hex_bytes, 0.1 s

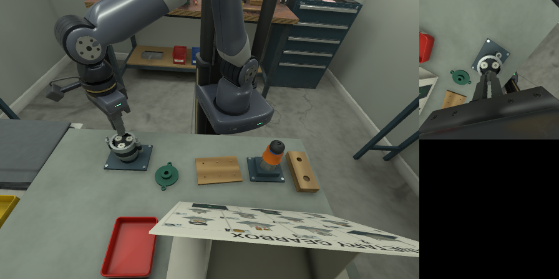R -222 380 365, 1 100 0, -76 1 66, 11. Base. Camera 522, 5 75 66, 100 -7 0

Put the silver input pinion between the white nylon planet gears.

800800800800800800FFF800800800
